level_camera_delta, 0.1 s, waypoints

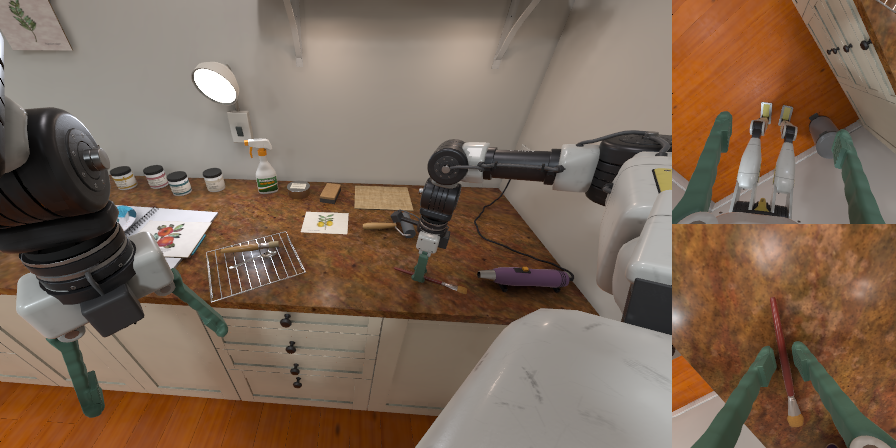R 234 576 537, -1 100 0, 41 0 91, 22. L -211 332 170, 0 100 0, 75 0 66, 124. Camera 596, 0 60 80, 100 0 0

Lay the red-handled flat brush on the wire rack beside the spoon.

R500510500500500501500 L500500500
